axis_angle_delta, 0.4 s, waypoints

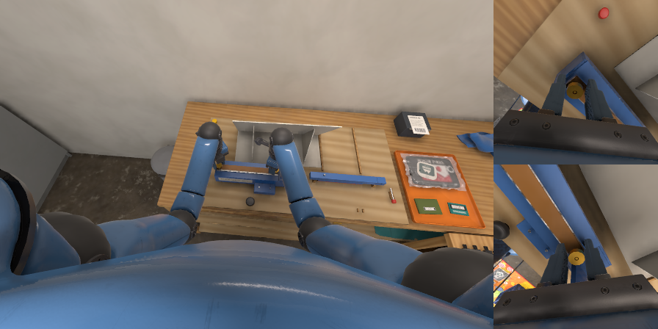R 503 -75 909, 0 0 -100, 93 -36 0, 29. L 506 167 909, 0 0 -100, 61 -79 0, 32. Base. Camera 94 6 1711, 46 4 -89, 9 -100 0

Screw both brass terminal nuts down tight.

right position: -0.9 -0.1 0.0; rotation: 0.00 0.00 1.00 48.8
left position: -0.6 0.0 0.0; rotation: 0.00 0.00 1.00 51.7
base: 0.0 0.0 0.0
